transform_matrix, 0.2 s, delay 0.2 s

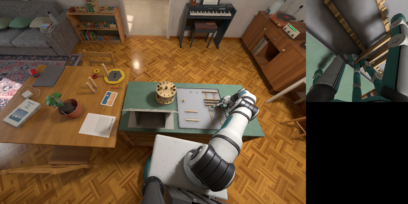R 678 -347 31, 13 17 -98, 98 16 15, 3, tips 0 -9 147, 107 -35 134, 6 8 147, -6 8 147, -107 -35 134. Base. Camera 10 198 995, 50 11 -86, 20 -98 0
matrix: -0.181 0.975 0.125 0.678 0.972 0.158 0.175 -0.347 0.151 0.154 -0.977 0.031; gripper: 0.003; thumb: 0.000 -0.009 0.147; index: 0.107 -0.035 0.134; middle: 0.006 0.008 0.147; ring: -0.006 0.008 0.147; little: -0.107 -0.035 0.134
base: 0.000 0.000 0.000

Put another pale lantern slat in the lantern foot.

matrix: -0.182 0.977 0.107 0.686 0.975 0.166 0.147 -0.302 0.126 0.131 -0.983 0.074; gripper: 0.000; thumb: 0.000 0.004 0.138; index: 0.097 -0.032 0.141; middle: -0.001 -0.002 0.139; ring: 0.002 -0.002 0.139; little: -0.097 -0.031 0.141
